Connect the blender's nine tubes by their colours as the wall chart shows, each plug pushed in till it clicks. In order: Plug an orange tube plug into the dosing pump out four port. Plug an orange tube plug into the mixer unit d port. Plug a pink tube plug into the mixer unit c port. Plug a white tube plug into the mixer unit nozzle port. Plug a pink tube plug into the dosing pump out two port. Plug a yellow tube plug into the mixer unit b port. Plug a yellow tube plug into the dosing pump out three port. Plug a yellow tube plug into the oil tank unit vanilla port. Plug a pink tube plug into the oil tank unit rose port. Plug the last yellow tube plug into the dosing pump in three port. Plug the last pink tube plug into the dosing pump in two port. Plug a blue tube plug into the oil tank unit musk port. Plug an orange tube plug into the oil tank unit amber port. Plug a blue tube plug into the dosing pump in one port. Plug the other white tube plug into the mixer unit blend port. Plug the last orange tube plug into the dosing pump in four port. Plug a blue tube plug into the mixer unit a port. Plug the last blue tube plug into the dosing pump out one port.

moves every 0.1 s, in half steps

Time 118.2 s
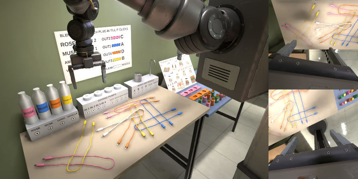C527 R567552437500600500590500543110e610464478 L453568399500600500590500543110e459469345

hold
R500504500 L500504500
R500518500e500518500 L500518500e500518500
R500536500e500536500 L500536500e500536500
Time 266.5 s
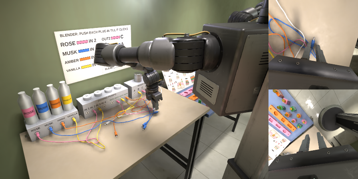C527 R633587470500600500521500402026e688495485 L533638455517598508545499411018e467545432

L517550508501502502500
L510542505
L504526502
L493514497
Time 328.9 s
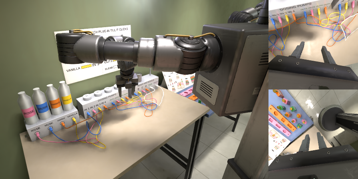C527 R633587470500600500521500402026e688496485 L488605442493596527597500524060e448526386

hold
L506504510493524500462
L515508524487550501500e505488532
L521512543481576504500
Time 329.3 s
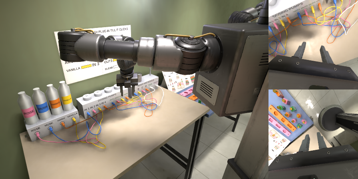C527 R633587470500600500521500402026e688496485 L490606445498598522600501501043e448526389

L525516557479590508500
L529520567477598512500
L531520570481598514500e546482626
L531518575485598518500e558468626
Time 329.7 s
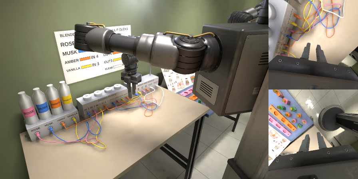C527 R633587470500600500521500402026e688495485 L496610459500600506577504436022e454522411

L528518577489598521500e566470621
L526518578493594523500e571482609
L528520581496594524500e571494597
L527522584501594525500e566498582
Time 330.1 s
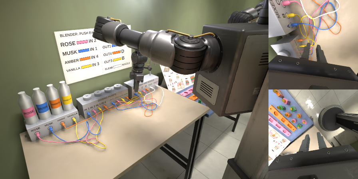C527 R633587470500600500521500402026e688496485 L502614476487599506517508402022e469518434

L527522587506594525500
L527522584509594523500
L529524583512594521500
L527528579518592517500
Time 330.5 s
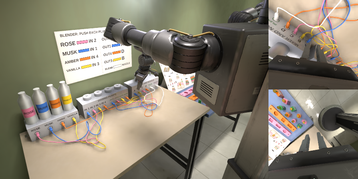C527 R633587470500600500521500402026e688496485 L508619493481595523451511414022e479520446

L524532570518584515500
L515534552515558510500
L507534531509530504500
L503522512
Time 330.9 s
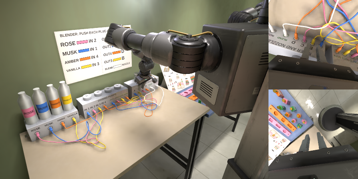C527 R633587470500600500521500402026e688496485 L511626503486592536423513437022e480526447

L500508504503502501500
hold
hold
hold
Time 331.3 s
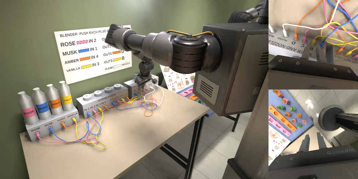C527 R633587470500600500521500402026e688496485 L511627503486592537423514438022e480527447

hold
L497522507
L493544516
L492548517
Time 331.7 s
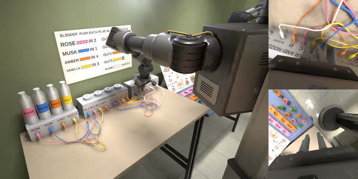C527 R633587470500600500521500402026e688496485 L510633505486592537423514438022e481531448

L492536514
L496524509
L499514505
hold
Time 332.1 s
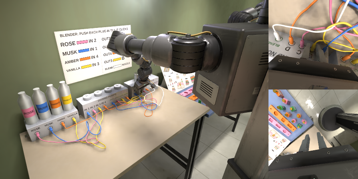C527 R633587470500600500521500402026e688496485 L509637507486592537423514438022e482535449

L500502500
hold
L500502500500500500478
hold
hold
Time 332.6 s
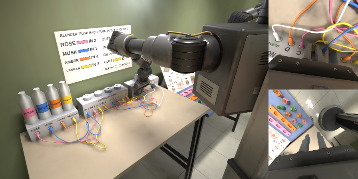C527 R633587470500600500521500402026e688496485 L509638507486592537423514438012e482535449

hold
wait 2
L498498501
L496498505
L494498509
